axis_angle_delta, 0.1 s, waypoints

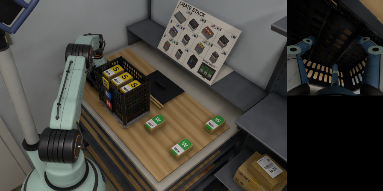R 428 516 38, 0 0 -100, -3 100 0, 113, tips 0 -64 147, 56 33 147, -56 33 147. Base. Camera -100 -584 1091, 43 55 -71, 79 -61 0

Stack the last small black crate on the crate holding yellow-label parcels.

position: 0.0 0.0 0.1; rotation: 0.36 -0.85 0.37 0.4; gripper: 9.4; thumb: 0.0 0.1 0.0; index: -1.3 -0.8 0.0; middle: 0.6 -0.4 0.0
base: 0.0 -0.1 0.0
